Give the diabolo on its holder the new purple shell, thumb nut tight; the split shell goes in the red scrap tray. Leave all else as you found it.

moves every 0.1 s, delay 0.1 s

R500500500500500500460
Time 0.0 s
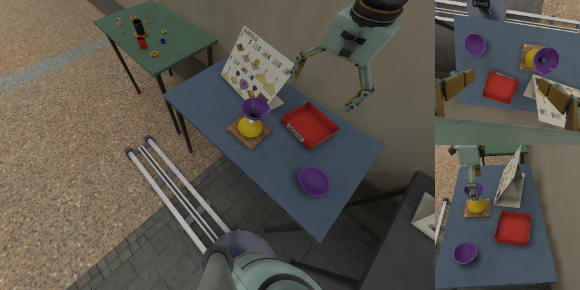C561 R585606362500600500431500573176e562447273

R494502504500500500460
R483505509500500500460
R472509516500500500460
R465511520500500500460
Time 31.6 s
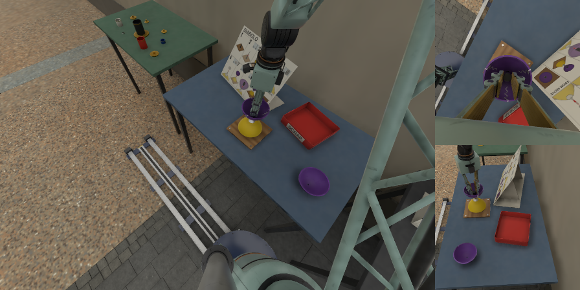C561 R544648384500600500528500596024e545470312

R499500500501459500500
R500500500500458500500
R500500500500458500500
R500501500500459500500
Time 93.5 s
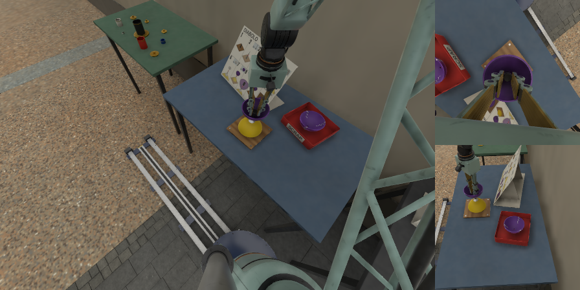C561 R544649384500600500402500522024e545471312

R500500500500541500500
R500500500500541499500
R500500500499542499500
R500500500499542500500
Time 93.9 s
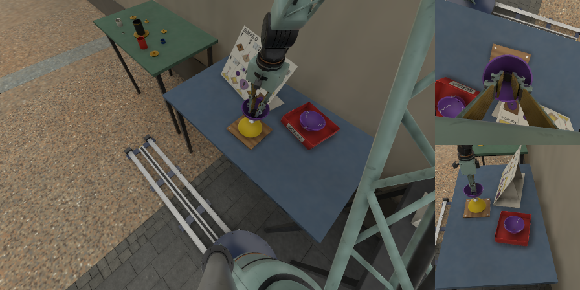C561 R544649384500600500434500575024e545471313

R500500499500541500500
R500500499500541500500
R500500499500542500500
R500500500499542500500
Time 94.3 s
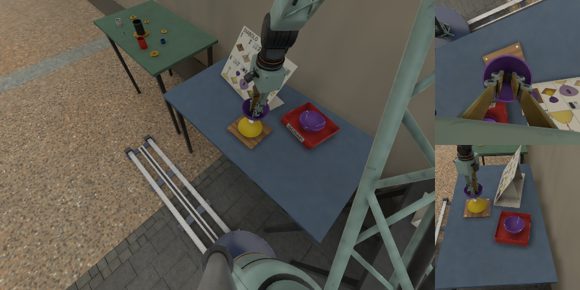C561 R544649384500600501490499599024e545470312

R500500500499541500500
R500500500499541500500
R500500500500542500500
R500500499500542500500
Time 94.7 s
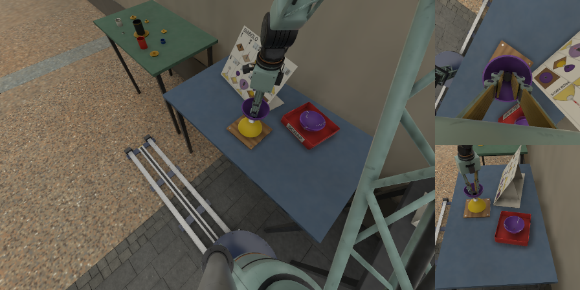C561 R544649384500600500550500586024e545471312

R500500500500541500500
R500500500500541500500
R500500500500541500500
R500501500500539500500
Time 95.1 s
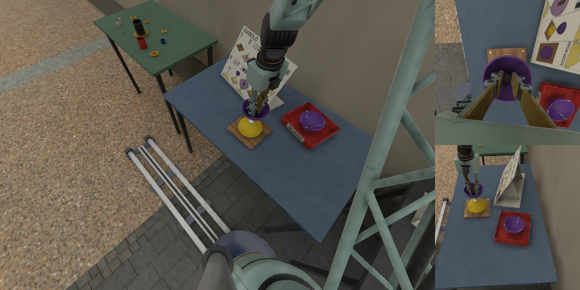C561 R544649384500600500591500541024e545471312

R500500500500524500500
R500500500500509500500
hold
hold
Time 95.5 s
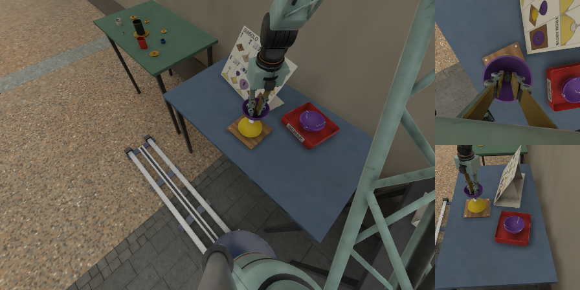C561 R544649384500600500598500520024e545471312

R500500500500499500511
hold
hold
hold
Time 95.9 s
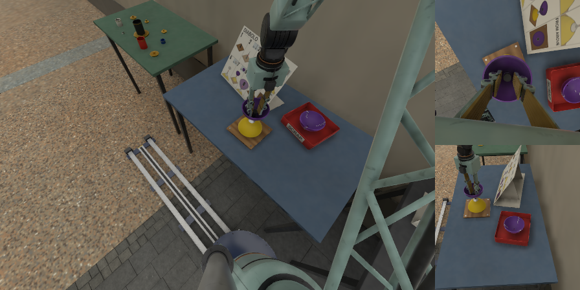C561 R544649384500600500598500521035e545471312

R500500500500498500500
R500500500500483500500
R500500500500467500500
R500500500500459500500
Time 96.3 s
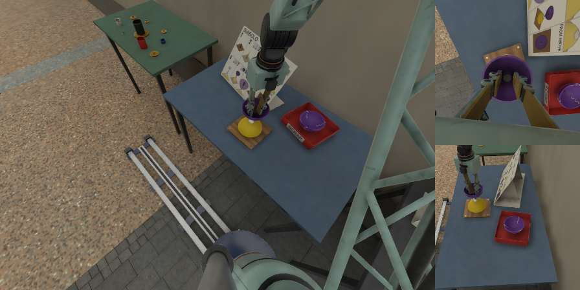C561 R544649384500600500590500544035e545471312

R500500500499458500500
R500500500499458500500
R500500501500459500500
R500500500500459500500
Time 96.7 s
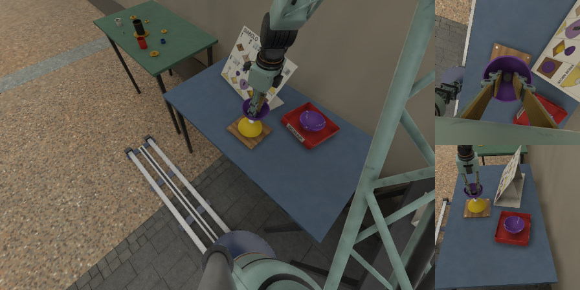C561 R544649384500600500547500588035e545471313

R500500500500458500500
R500500500500458500500
R500500500500459500500
R500500500500459500500
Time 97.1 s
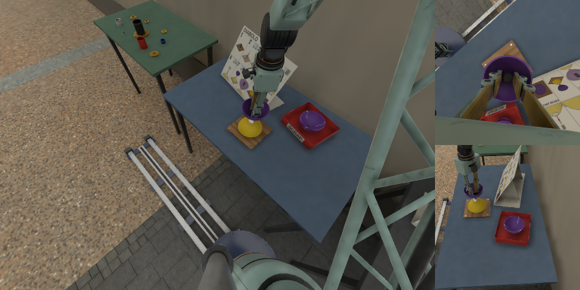C561 R544649384500600500486500599035e545471313

R500500500500459500500
R500500500500458500500
R500500500500458500500
R500500500500459500500
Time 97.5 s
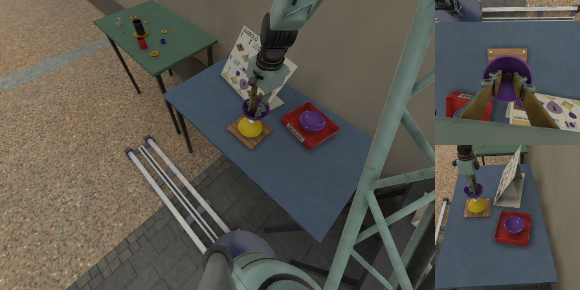C561 R543649384500600500430500572035e545471312

R500499500500459500500
R500500500500458500500
R500500500500458500500
R501500500500459500500
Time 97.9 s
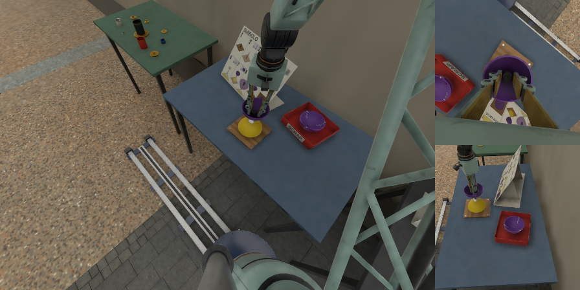C561 R543649384500600500403500525035e545471312

R501500500500459500500
R500500500500458500500
R500500500500458500500
R500499500500459500500
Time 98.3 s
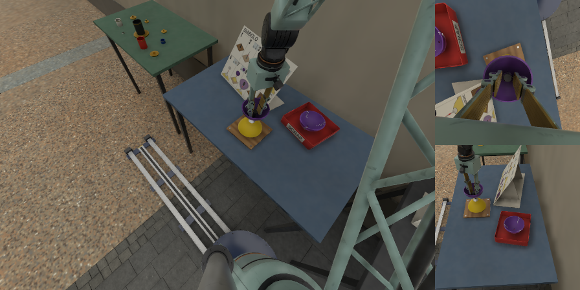C561 R544649384500600500410500456035e545471312

R500500500500459499500
R500500500500459499500
R500500500500458500500
R500500500500458500500
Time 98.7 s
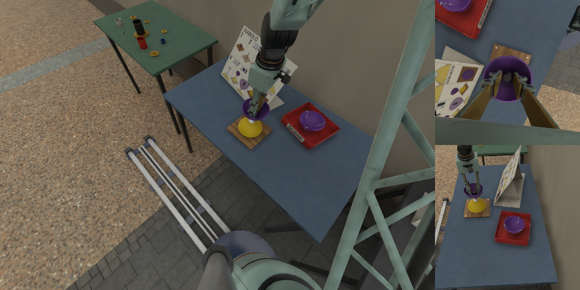C561 R544649384500600500452500412035e545471312

R500500500500459500500
R500500500500459500500
R500500500500459500500
R500500500500458500500
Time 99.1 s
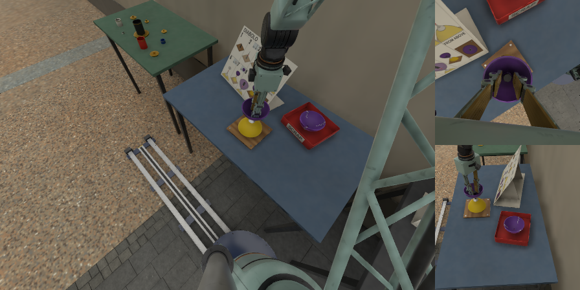C561 R544649384500600500512500401035e545471312

R500500500500458500500
R500500500500459500500
R500500500500459500500
R500500500500458500500
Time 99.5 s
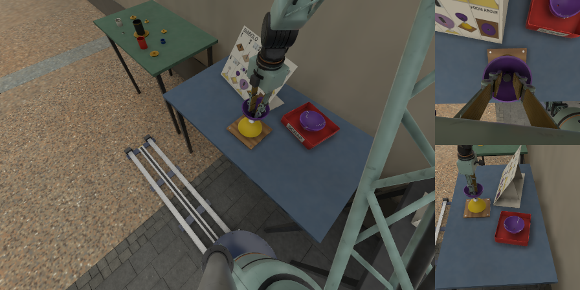C561 R544649384500600500568500427035e545471312

R500500500500458500500
R500499500500459500500
R500499500500464500500
R500500500500479500500
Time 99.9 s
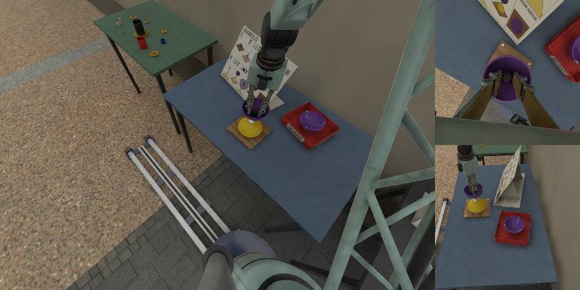C561 R544649384500600500598500478035e545470312

hold
hold
hold
R500500500500500500465
hold
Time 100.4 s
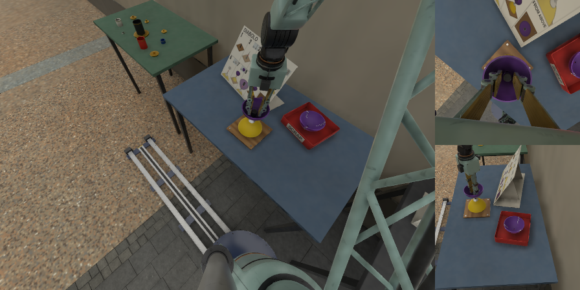C561 R544649384500600500599500484035e545471312

hold
hold
hold
hold
